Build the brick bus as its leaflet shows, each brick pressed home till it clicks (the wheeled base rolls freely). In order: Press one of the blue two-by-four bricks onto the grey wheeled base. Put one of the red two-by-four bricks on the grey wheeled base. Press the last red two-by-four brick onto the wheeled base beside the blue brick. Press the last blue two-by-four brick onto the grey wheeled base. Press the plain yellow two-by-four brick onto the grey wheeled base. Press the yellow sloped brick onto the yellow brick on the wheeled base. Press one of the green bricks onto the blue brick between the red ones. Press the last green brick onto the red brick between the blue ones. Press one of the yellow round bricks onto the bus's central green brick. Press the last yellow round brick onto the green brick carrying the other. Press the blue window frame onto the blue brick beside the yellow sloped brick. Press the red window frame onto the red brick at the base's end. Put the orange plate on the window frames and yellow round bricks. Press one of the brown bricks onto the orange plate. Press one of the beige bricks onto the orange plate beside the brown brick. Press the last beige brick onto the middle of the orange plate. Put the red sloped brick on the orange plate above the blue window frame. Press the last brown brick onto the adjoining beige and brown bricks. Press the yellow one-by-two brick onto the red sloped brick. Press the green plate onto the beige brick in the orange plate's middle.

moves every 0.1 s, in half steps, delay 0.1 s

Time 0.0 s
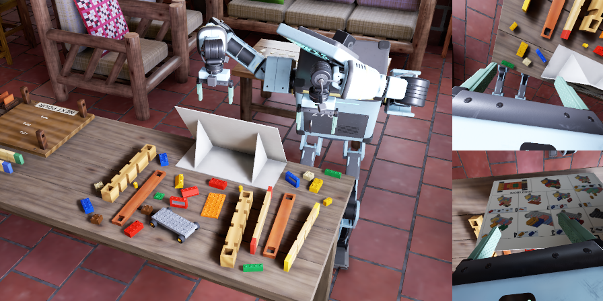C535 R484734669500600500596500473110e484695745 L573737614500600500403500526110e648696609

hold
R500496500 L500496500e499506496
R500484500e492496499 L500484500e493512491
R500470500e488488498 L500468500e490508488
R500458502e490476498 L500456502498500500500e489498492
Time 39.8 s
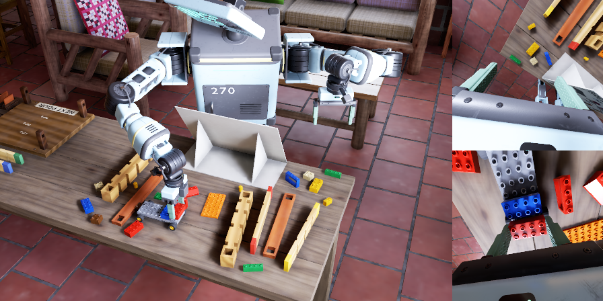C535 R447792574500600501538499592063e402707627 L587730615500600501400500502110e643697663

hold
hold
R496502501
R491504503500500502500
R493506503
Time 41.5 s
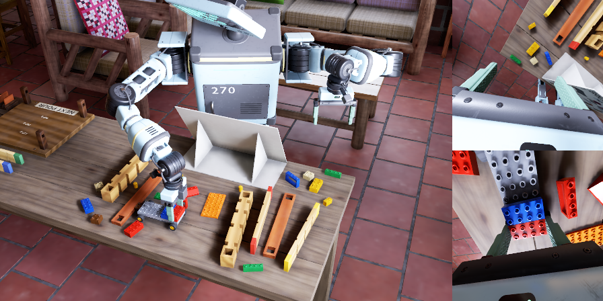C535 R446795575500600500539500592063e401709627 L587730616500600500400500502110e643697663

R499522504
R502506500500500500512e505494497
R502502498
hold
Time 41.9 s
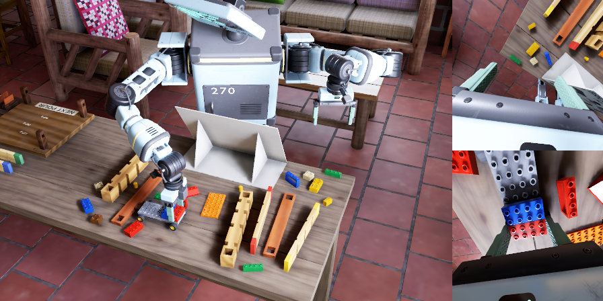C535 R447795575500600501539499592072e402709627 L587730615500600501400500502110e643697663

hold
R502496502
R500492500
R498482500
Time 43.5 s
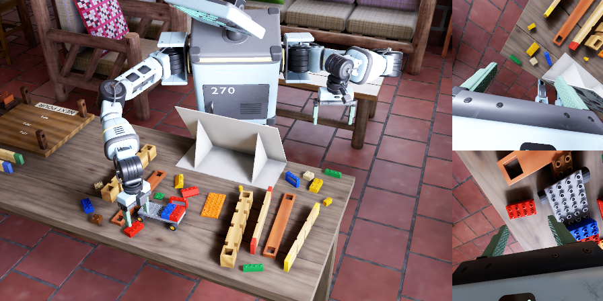C535 R413791564500600500563500578075e393708632 L587730615500600500400500502110e643697663

R485520493500506502500
R494512497
R500506500
hold
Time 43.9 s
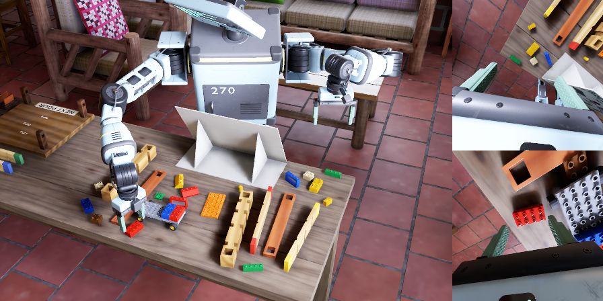C535 R410794563500600500566501575075e394711632 L587730615500600500400500502110e643697663

hold
hold
R500500500502500502495
R500498502505498507500
R499496504510496512500
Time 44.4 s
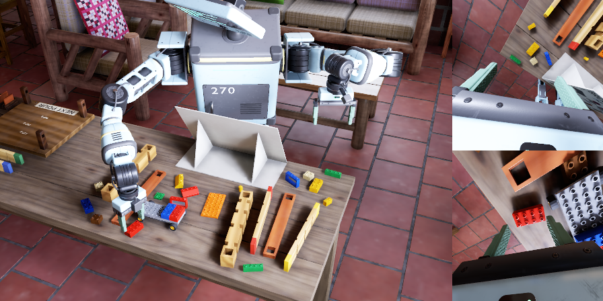C535 R410795563498600501566501575070e394711632 L587730615500600501400500502110e643697663

R497494504513496516500
R499494504515498519500
R499494506515498519500
R497496506512498514500
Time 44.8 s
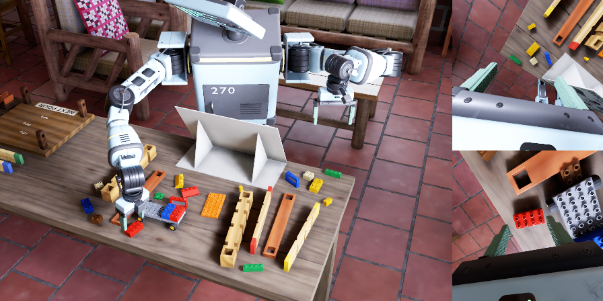C535 R410794564487599510564501577070e401711628 L587730615500600501400500502110e643697663

R498498502509498510500
R500502500
R500506500
R500506502
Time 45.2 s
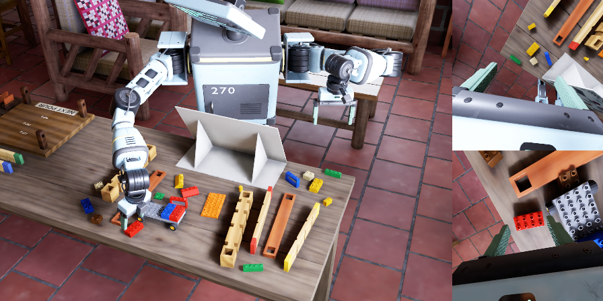C535 R409793564481597516563500578070e406712626 L587730615500600501400500502110e643697663

hold
hold
hold
R500514500
R502528500500498500500
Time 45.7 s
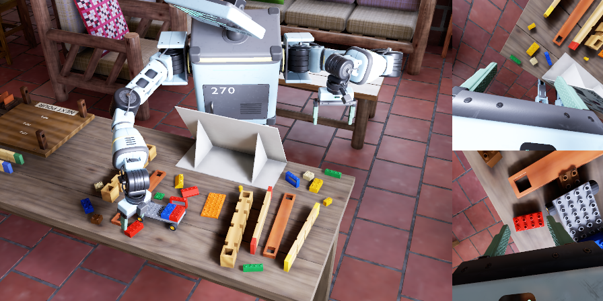C535 R409794565481597515563500578070e405712626 L587730615500600501400500502110e643697663

R502532500
R500526498
R500524500
R500518500
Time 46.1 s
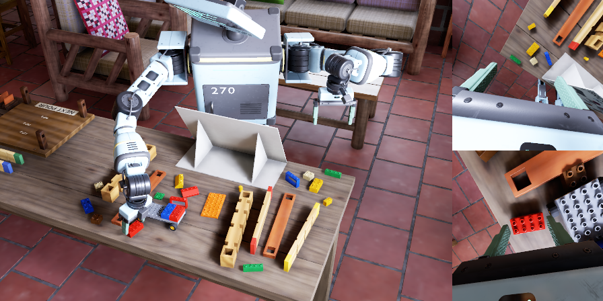C535 R409800565481597515562500578070e407716625 L587730615500600501400500502110e643697663

R500510500
hold
R500500500
R500500500500500500460
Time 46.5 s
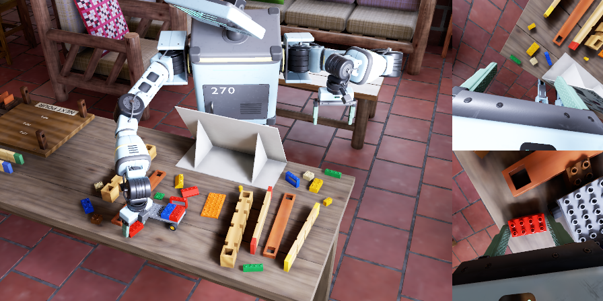C535 R409802564481597515562500578070e408718625 L587730615500600501400500502110e643697663

R500500500500500500460
R500500500500500500460
R500500500500500500490
R500500500500500500490
R500494500500500500490
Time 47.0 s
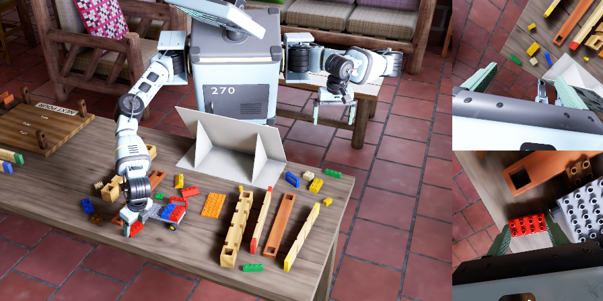C535 R409802565481597515562500578063e408718625 L587730615500600501400500502110e643697663

R500488500
R500474500e494478499
R504464503e487468502
R510450510500496500500
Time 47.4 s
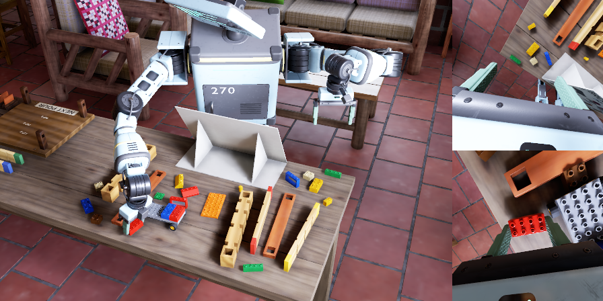C535 R410798564481597515562500578063e407716625 L587730615500600501400500502110e643697663

R519444519502490500500
R536440528500484500500
R550450541500480500500
R559470549500478500500
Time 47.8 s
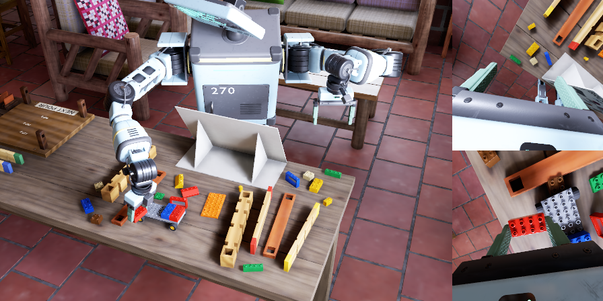C535 R416787569479597513555501584063e401706627 L587730615500600501400500502110e643697663

R562492551502478498500e491476507
R555516544502482498500
R545530534500484500500
R527536523502490500500
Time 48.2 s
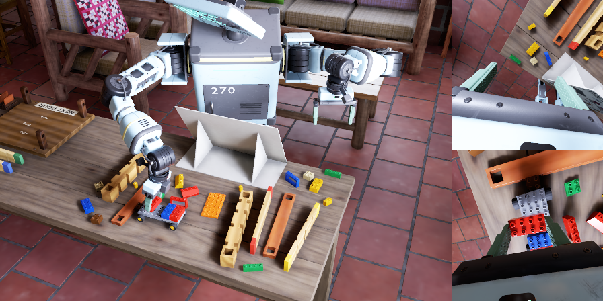C535 R427785578478597510543500590063e398701629 L587730615500600500400500502110e643697663

R514526511500494500500
R506516503
R500510500
hold
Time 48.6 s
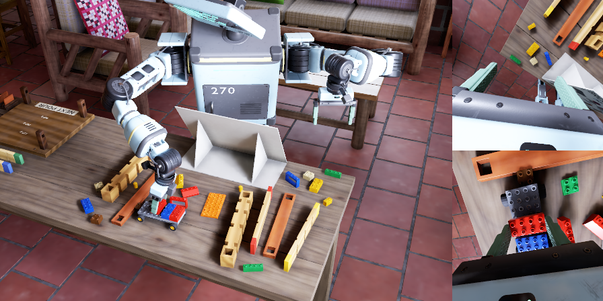C535 R431791581477597509538500592063e400704628 L587730615500600501400500502110e643697663

R500500500
hold
hold
R509502497
R515504494500502498500
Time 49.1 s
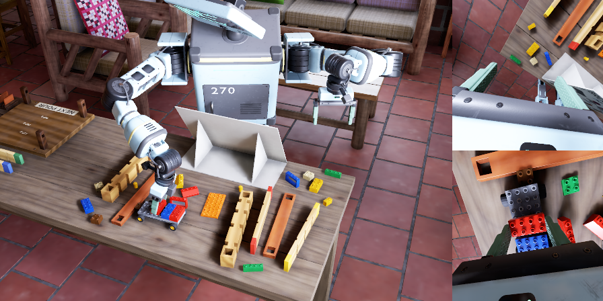C535 R431792581477597509538500592063e400704628 L587730615500600501400500502110e643697663

R513506496
R507506497500500500500
R502508498
R500510500
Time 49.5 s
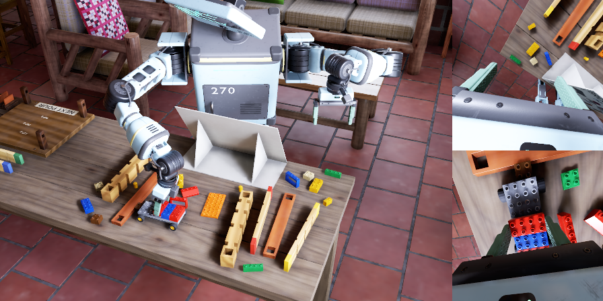C535 R433793580478597509539500592063e401705627 L587730615500600501400500502110e643697663

R498514502
R499518504502500500500
R499526506
R497534506
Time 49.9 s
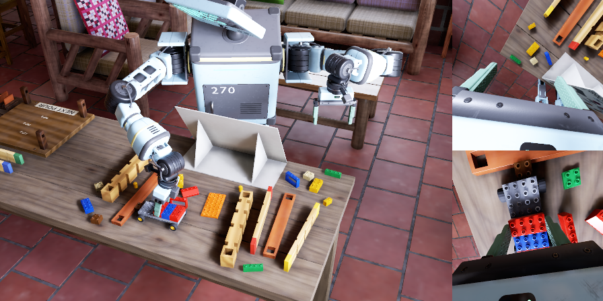C535 R433794580477597509539500592063e402706627 L587730616500600500400500502110e643697663

R497538508
R496538510
R494538509
Re505512497
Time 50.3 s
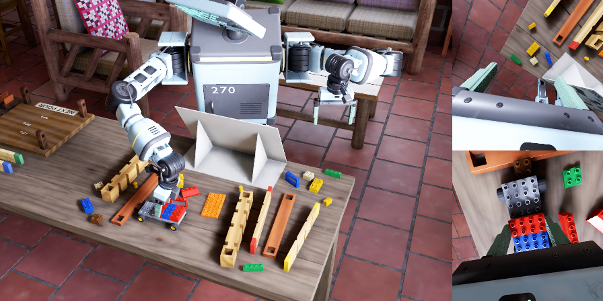C535 R433794580477597509539500592063e403707627 L587730616500600500400500502110e643697663

hold
hold
hold
hold
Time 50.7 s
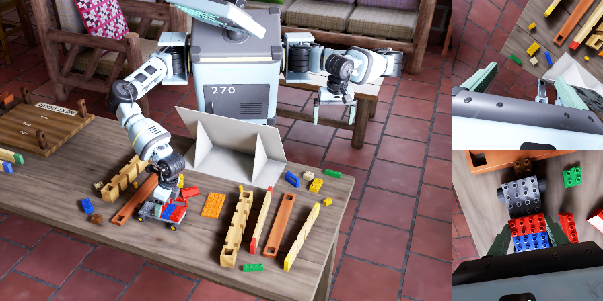C535 R434794580477597509539501592063e403706627 L587730616500600500400500502110e643697663

hold
hold
hold
hold
R494538509
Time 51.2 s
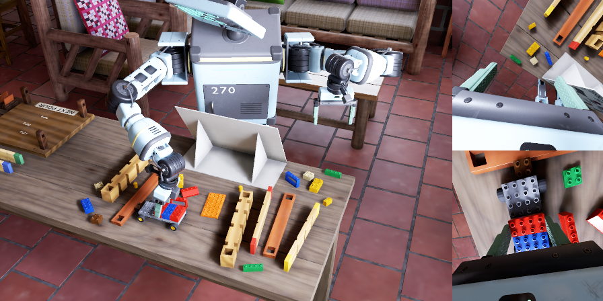C535 R434794580477597509539501592063e403706627 L587730616500600500400500502110e643697663

hold
hold
hold
hold
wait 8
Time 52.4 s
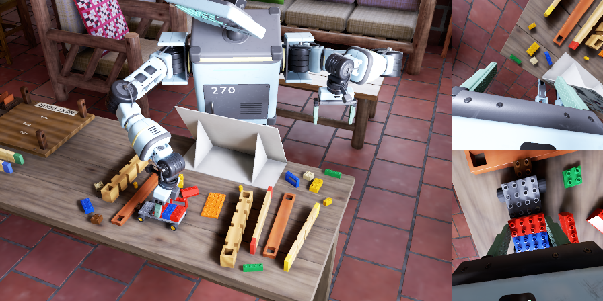C535 R433794580477597509539501592063e403706627 L587730616500600500400500502110e643697663

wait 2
R499520504
R504504499502500500500
R507500495500502500500
R512500492
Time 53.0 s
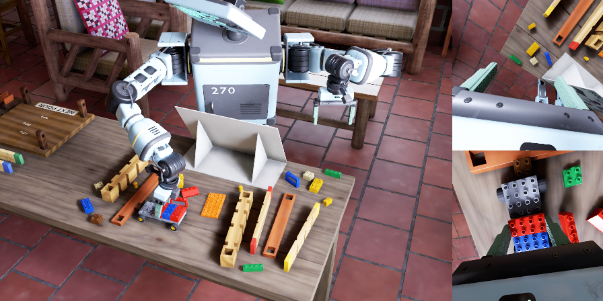C535 R434794580477597509539500592063e403706626 L587730616500600501400500502110e643697663

R518500487500504500500
R525500482500506500500
R530500477500510500500
R535500474500510500500
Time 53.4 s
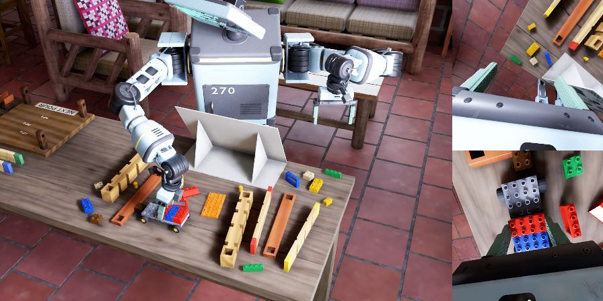C535 R437794577477597510542501591063e407707625 L587729615500600500400500502110e643697663

R535500475500508500500
R530500479500506500500
R519500485500506500500
R512502490
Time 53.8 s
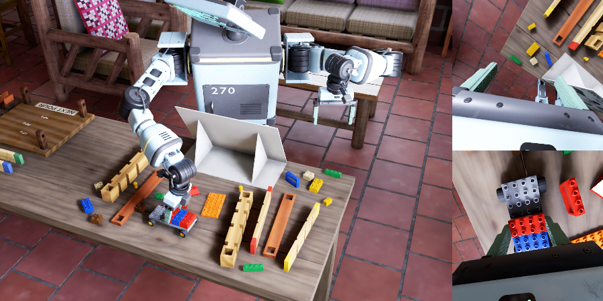C535 R444794572478597512547500588063e415709621 L587730615500600500400500502110e643697663

hold
R502504498500500500511
hold
hold
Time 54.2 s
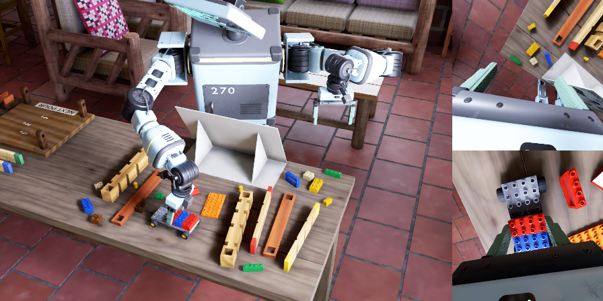C535 R446794570478597512549500587069e417710621 L587730615500600500400500502110e643697663

hold
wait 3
R500494500500500500508
R498488502
R491478503500498498500e485478506
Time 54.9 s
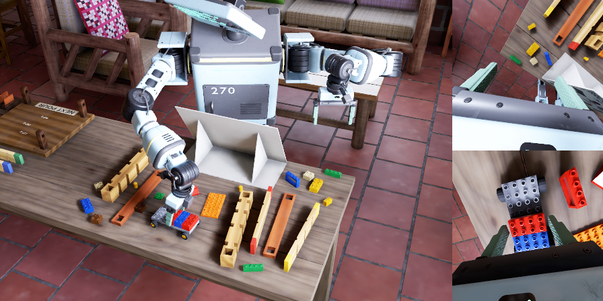C535 R446794570478597512549500587076e417710621 L587730615500600500400500502110e643697663

R479472506501494496500
R458468511501486494500
R438474520503480494500
R417480522503474492500
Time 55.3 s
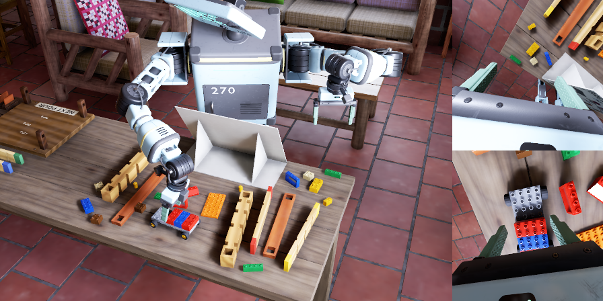C535 R441788572480597511544499590082e411705623 L587730615500600500400500502110e643697663

R406488527504470490500e415482546
R400494530504468490500e416486553
R398498529504468490500e422494556
R398502529504466490500e424498562
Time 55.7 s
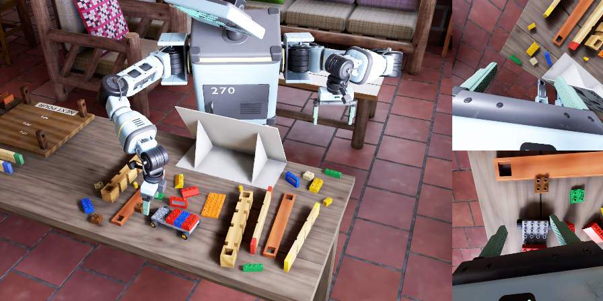C535 R422785577484598508524496597082e393702632 L587730615500600500400500502110e643697663

R398500527502466490500e430504563
R398500529502468490500e439502563
R398502529502468490500
R398502529499466492500
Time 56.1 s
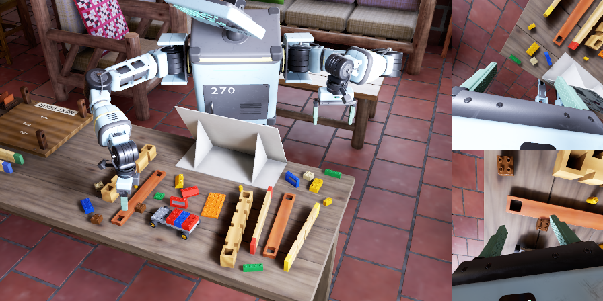C535 R400785584490599506499494600082e378702646 L587730615500600500400500502110e643697663

R400506530499466492500
R402514528499466492500
R406524527499468492500
R417530522499470494500e482512531
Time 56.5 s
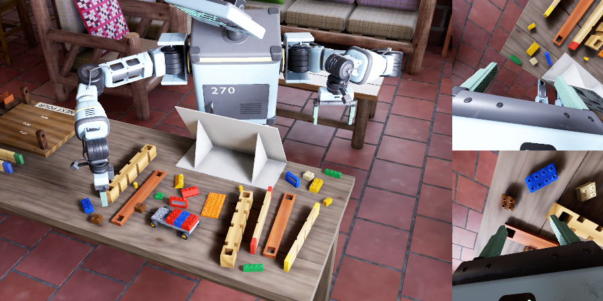C535 R379786590496600503474496597082e369704659 L587730615500600500400500502110e643697663

R432532519499474496500e491508519
R453528512499480496500
R472520507498488498500
R487516504
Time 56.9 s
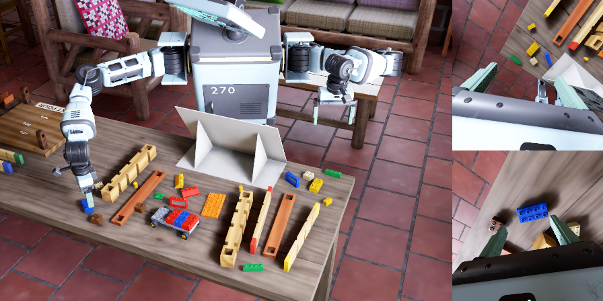C535 R364792594500600501457499590082e367707664 L587729615500600500400500502110e643696663

R496510501
R500506500500500500500
hold
hold
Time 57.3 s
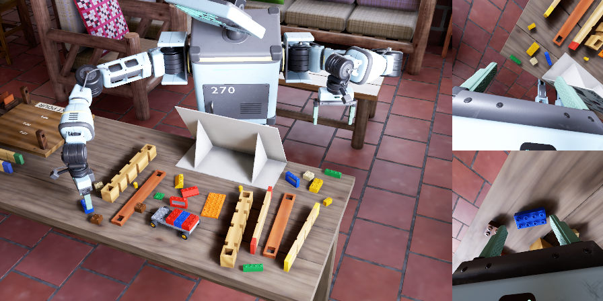C535 R362795595500600500455500589082e367708664 L587730615500600501400500502110e643696663

hold
R499506506
R498516510500502500500
R496526510
R499532506500502498500
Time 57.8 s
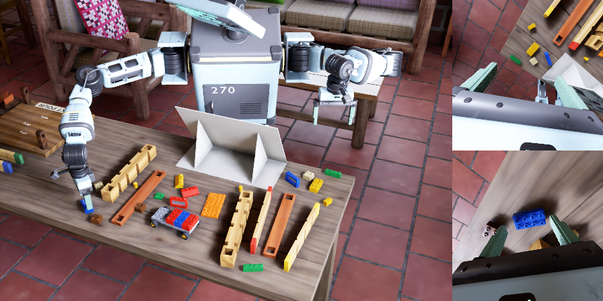C535 R362796596500600500455500589082e366708664 L587730615500600501400500502110e643696663

R500530502
R500522500
hold
R500504500
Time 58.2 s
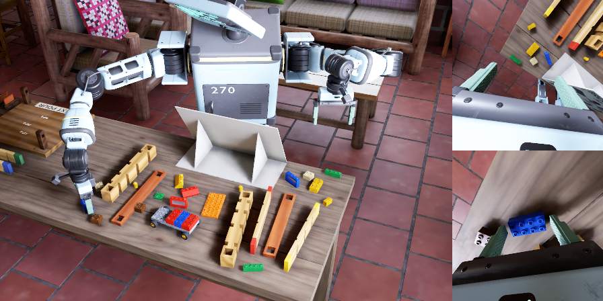C535 R362802597501600501456500590082e367711663 L587730615500600501400500502110e643696663

R500500500498500500460
R500500500500500500460
R500500500500500500460
R500500500500500500460
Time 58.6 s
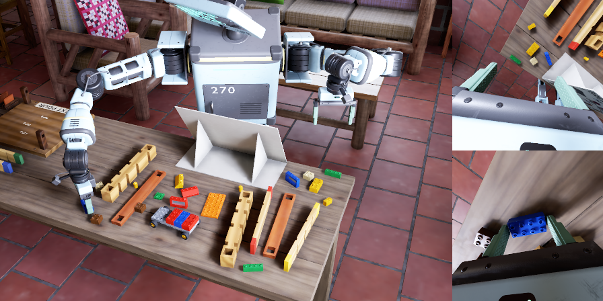C535 R361803597501600500456500590065e367711663 L587730615500600500400500502110e643696663

R500500502500500500490
R500494500500500500490
R504484499500502500490
R513466496500508502500
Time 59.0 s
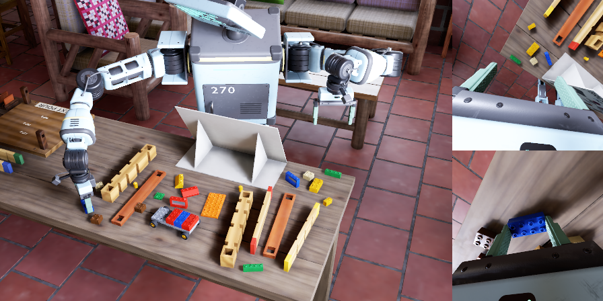C535 R362802597501600500456500590063e367711664 L587730615500600501400500502110e643696663

R526448492500514502500
R542436489500522500500
R560434484500528500500e500472498
R577444479500532500500e507474485
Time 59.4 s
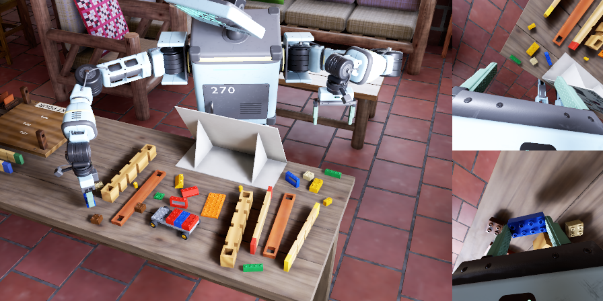C535 R367792595500600500465500594063e366707665 L587730615500600501400500502110e643696663

R592458475500534500500e515478472
R600476474500536500500e523484459
R606492471498536500500e528492452
R608506472500536498500e536498443
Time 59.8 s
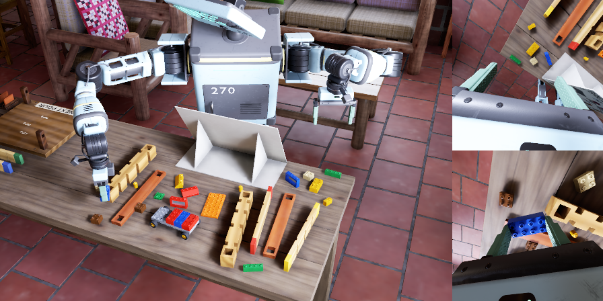C535 R386783590500600500489500599063e369702660 L587729615500600500400500502110e643696663

R609506470498536498500e540496442
R609506470498536500500e547496441
R608510474500534500500e551500442
R608510472498534500500e557504441
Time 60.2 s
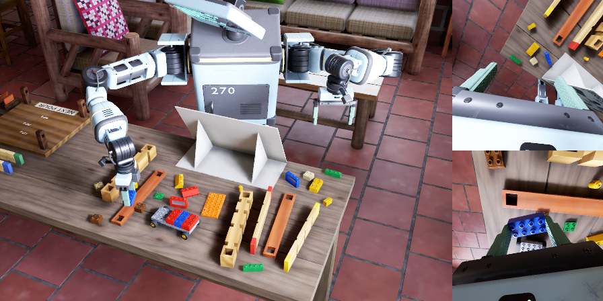C535 R409784583500600500516500599063e377702647 L587730615500600501400500502110e643697663

R604516473498534500500e558508445
R590520475498532498500e557510451
R570528482500528498500
R542524489500520500500
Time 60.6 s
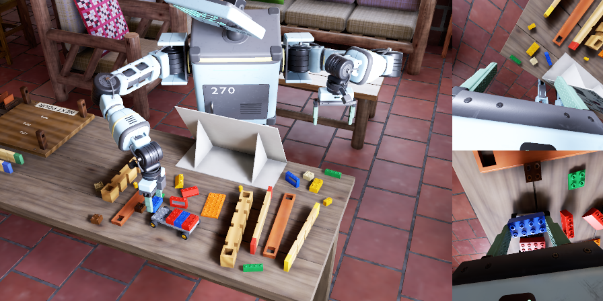C535 R430787577500600500539500592063e390703635 L587730615500600501400500502110e643697663

R523520494498512500500
R509512497
R502508500
hold
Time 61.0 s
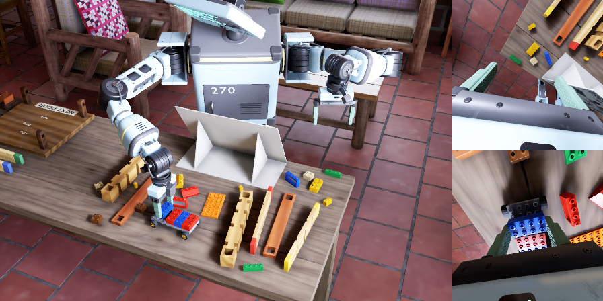C535 R437792576500600499549500587063e395706632 L587730615500600501400500502110e643697663

hold
hold
R507502493502502498500
R512504488504502499500
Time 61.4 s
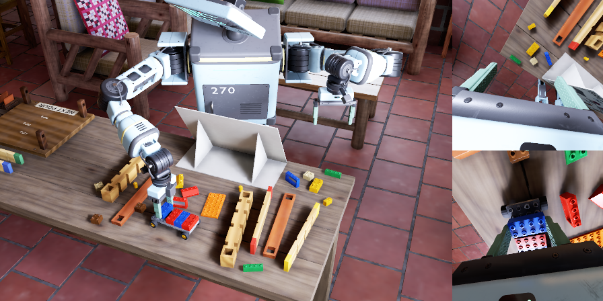C535 R437792576500600500549500587063e395706632 L587730615500600501400500502110e643697663

R512506492504502499500
R505506497
R502506498
R500508498
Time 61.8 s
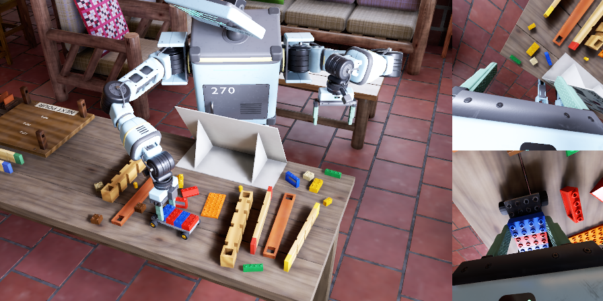C535 R439793574501600502550498587063e397708630 L587730615500600501400500502110e643697663

R500512500
R499518504
R497526506502500500500
R497534508
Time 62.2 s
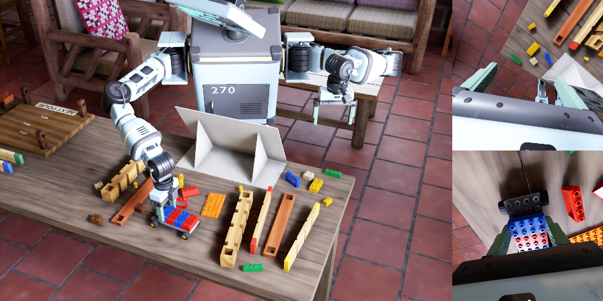C535 R439794574502600501550498587063e398708630 L587730616500600500400500502110e643697663

R496540510
R496540510504500503500
hold
hold
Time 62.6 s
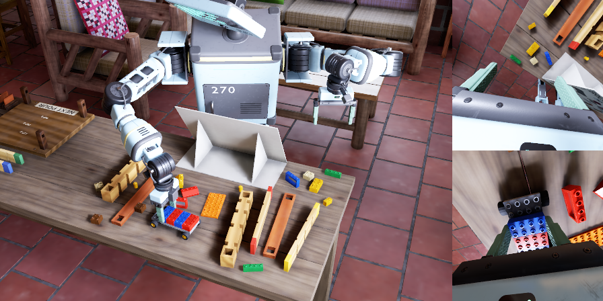C535 R439795574502600501550498587063e398709630 L587730616500600500400500502110e643697663

hold
R497522506502500500500
R500506502502500500512e502494498
R500502500
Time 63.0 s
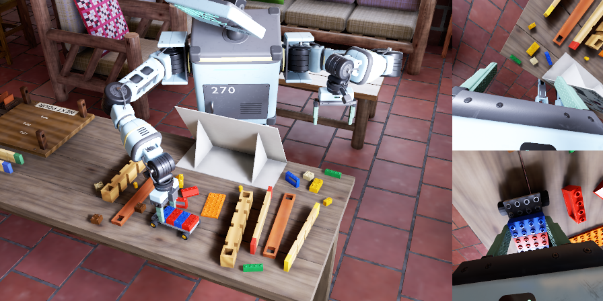C535 R439795574502600501550498587063e398709630 L587730616500600501400500502110e643697663

R500502500
hold
R502496500 L500500500500500500472
R500492500 L500506500500504500500
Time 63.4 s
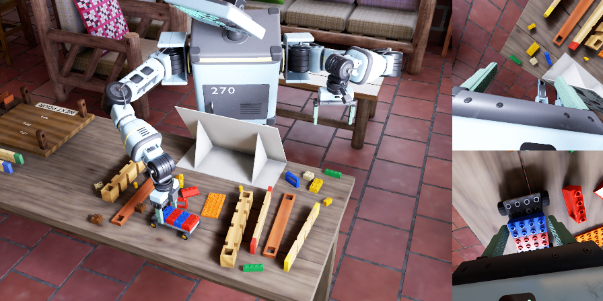C535 R439795574501600502550498587075e398708629 L587730615500600500400500502110e643697663

R498482502 L498512500500510500500
R494466511 L498520500500518500500
R488448522 L498528502500526500500
R481434537498502500500 L496534501500532500500
